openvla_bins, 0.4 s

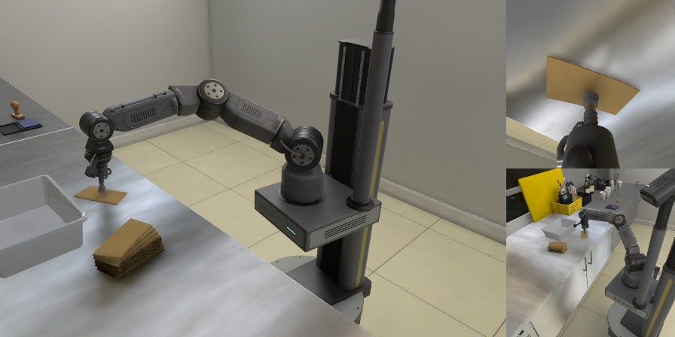R -437 64 1222, -8 90 43, -94 8 -32, 0. Base. Camera 630, 0 -89 -45

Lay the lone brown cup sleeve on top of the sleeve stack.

127 138 133 129 130 125 0 128 128 128
